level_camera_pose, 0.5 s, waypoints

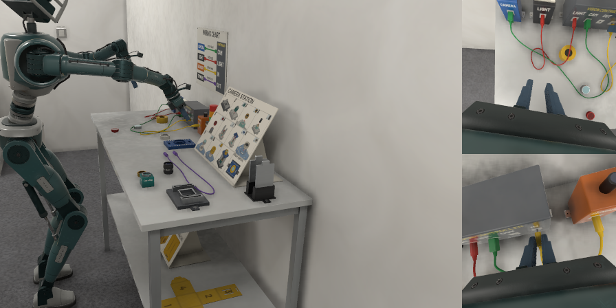R -197 516 2037, 47 85 21, 40 1 -92, 12. L -483 397 2213, 34 94 7, 22 -1 -98, 26. Base. Camera 572, 1 32 95, 100 -4 0
R451629759547585521540501408012 L379599803534594507522499402026 B500500500

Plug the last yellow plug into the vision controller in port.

R454629761548585522539501408000
